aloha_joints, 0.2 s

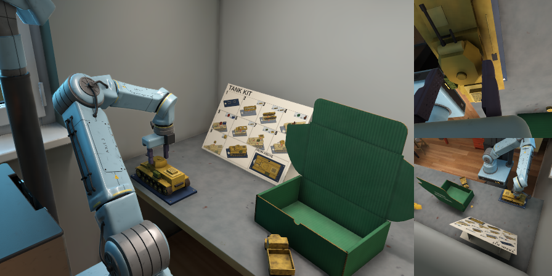R joints 91 -46 112 99 -110 -81 -59, 406 371 102, -1 0 -100, 100 -2 -1, 52. Torso joints 430. Camera -233 -529 663, 62 67 -41, 73 -68 1
[1.595, -0.809, 1.955, 1.728, -1.928, -1.409, -1.023, 0.73, 0.430]

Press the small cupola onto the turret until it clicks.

[1.588, -0.778, 1.920, 1.729, -1.933, -1.433, -0.957, 0.73, 0.430]
